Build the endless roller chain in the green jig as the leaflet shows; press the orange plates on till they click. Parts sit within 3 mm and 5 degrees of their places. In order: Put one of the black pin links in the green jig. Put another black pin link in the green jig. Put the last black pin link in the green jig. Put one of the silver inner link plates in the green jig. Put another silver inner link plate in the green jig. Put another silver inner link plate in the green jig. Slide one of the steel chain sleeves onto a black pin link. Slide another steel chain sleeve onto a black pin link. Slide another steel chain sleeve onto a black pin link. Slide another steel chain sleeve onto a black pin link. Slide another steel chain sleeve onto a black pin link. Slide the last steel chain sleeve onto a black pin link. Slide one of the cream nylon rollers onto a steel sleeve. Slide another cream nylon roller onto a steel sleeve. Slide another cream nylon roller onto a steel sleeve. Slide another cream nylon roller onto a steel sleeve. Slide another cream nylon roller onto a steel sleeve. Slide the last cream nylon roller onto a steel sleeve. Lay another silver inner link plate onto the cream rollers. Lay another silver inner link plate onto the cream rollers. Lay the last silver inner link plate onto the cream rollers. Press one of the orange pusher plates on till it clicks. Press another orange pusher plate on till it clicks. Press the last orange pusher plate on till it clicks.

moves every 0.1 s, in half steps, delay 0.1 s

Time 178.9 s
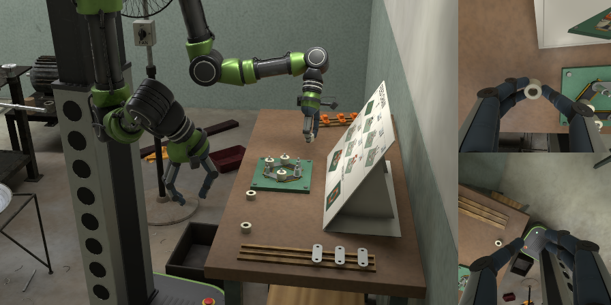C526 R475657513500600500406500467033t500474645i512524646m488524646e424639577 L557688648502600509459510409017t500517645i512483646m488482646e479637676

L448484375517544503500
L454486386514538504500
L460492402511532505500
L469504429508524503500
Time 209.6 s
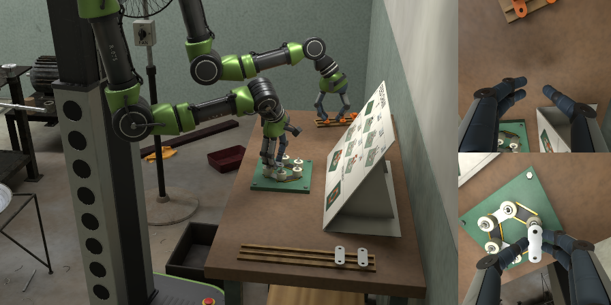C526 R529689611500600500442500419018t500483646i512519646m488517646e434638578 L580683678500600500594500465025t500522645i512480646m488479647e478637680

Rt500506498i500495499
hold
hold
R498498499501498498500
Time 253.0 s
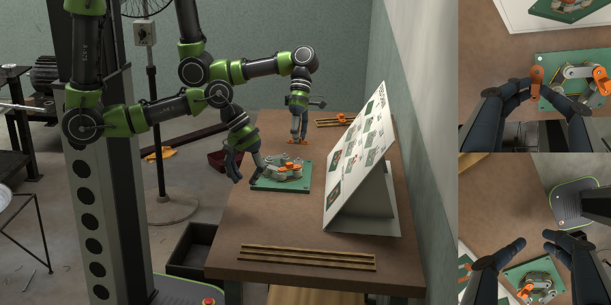C526 R506682575500600500414500551026t500478645i512521646m488521646e405637574 L546684637500600500454500411009t500515645i512488646m488489647e473638676

L474512448499536502500
L486516473497520501500
L495512492498508499500
L498506499
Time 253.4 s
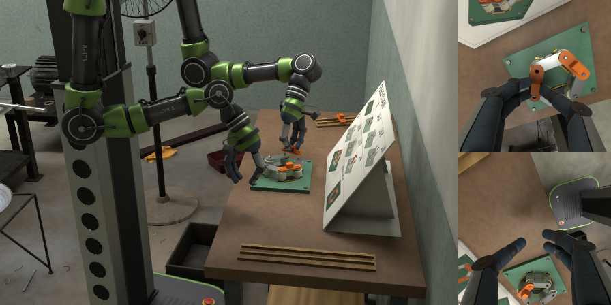C526 R506682575500600500414500551026t500478645i512521646m488521646e405637574 L542686628500600500436500423009t500515645i512488646m488489647e474638675

L497500501500500500500
L497500501
hold
hold
L499500502
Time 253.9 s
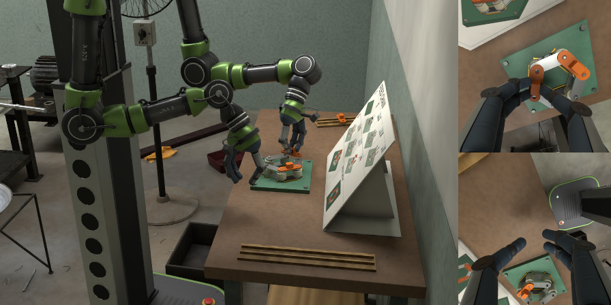C526 R506682575500600500414500551026t500478645i512521646m488521646e405637574 L542686628500600500436500423009t500515645i512488646m488489647e474638675

L499502502
L499506502
L499510502
L499512502
L497512501
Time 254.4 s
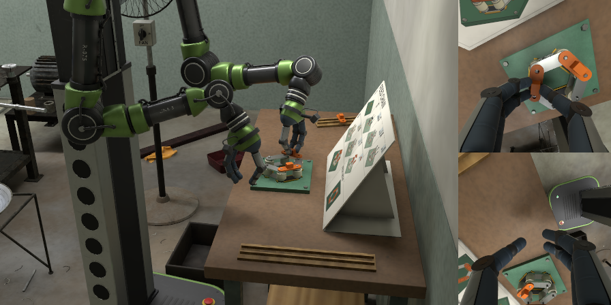C526 R506682575500600500414500551026t500478645i512521646m488521646e405637574 L542688628500600500436500423009t500515645i512488646m488489647e474638675

L497508501
hold
hold
Lt500492498i500505499m500508497
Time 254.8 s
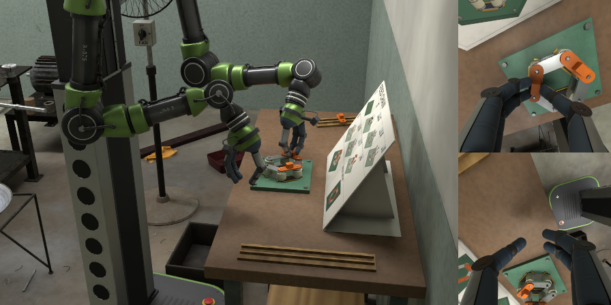C526 R506682575500600500414500551026t500478645i512521646m488521646e405637574 L542689628500600500436500423009t500515645i512488646m488489647e474638675

L497506501t500485494i500511496m500514494
L497510501t500478489i500516493m500519491
L497514501
L497518501i500516493
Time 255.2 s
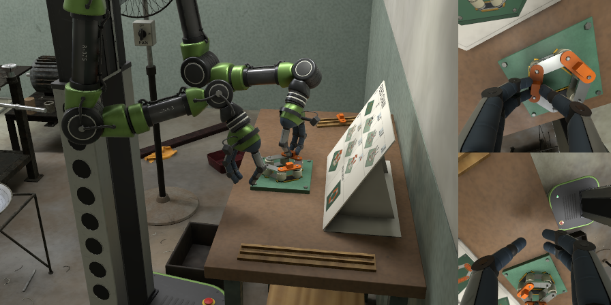C526 R506682575500600500414500551026t500478645i512521646m488521646e405637574 L542689628500600500436500423008t500514644i512489646m488489647e474638675

L497522501t500480490m500520490
L497524501
L497528501t500480490m500519491
L497532501
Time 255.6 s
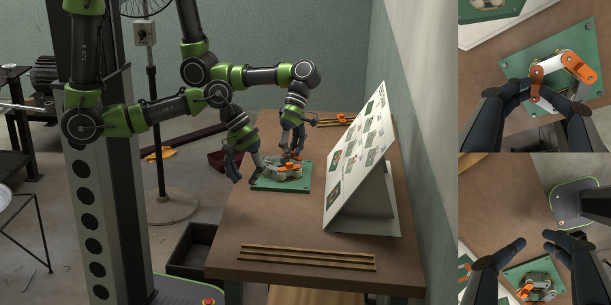C526 R505682575500600500414500551026t500478645i512521646m488521646e405637574 L542690628501600500436500423008t500513644i512488646m488489646e474638675

L497536501
L500500500500500500500
hold
hold
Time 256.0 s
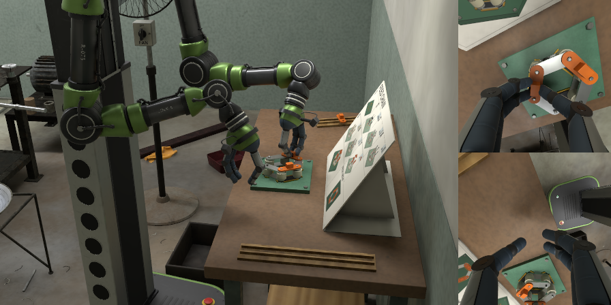C526 R505682575500600500414500551026t500478645i512521646m488521646e405637574 L542690628501600500436501423008t500513643i512488646m488488646e474638675

L500502500499500502500
hold
hold
L497502501t500481491m500519492
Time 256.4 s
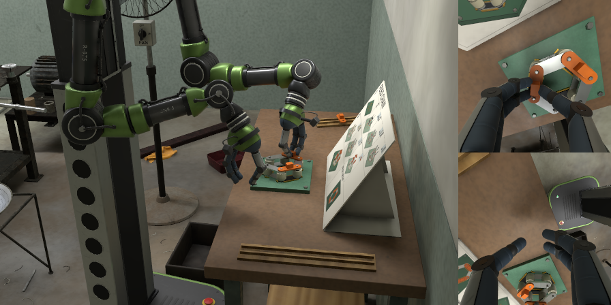C526 R506682575500600500414500551026t500478645i512521646m488521646e405637574 L542690628501600501436501423008t500513643i512488646m488488646e474638675

L497502501499500502500t500491497i500508497m500509497
Lt500501500i500500501m500499500
Lt500501500i500498500m500498500
Lt500502500i500497500m500496500
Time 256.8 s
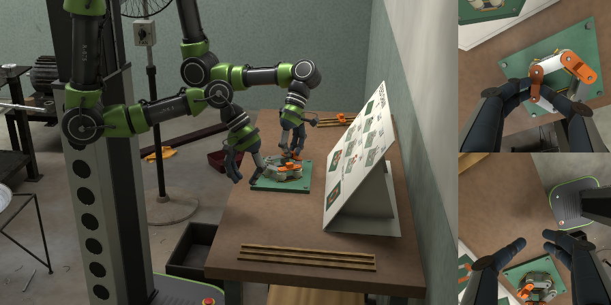C526 R506682575500600500414500551026t500478645i512521646m488521646e405637574 L542690628500600501436501423011t500516644i512487646m488488646e474638675

Lt500503500i500496500m500495500
hold
hold
L497496501i500496500m500496500
